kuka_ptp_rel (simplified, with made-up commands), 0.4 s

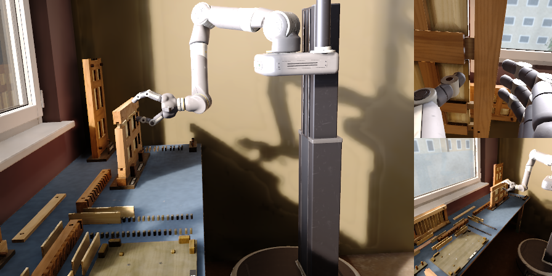R joints 40 74 17 117 1 -104 14, 676 -140 283, 100 -2 -6, 6 0 100, 64, tips 0 -45 176, 30 42 178, 0 42 178, -30 42 178. Torso joints 982. Base. Camera 423 1704 529, -2 -98 -21, -100 3 -4

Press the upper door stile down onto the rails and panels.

PTP_REL {A1 1.39, A2 0.09, A3 -0.35, A4 2.49, A5 -0.22, A6 -2.56, A7 0.05}
GRIP(62.3)
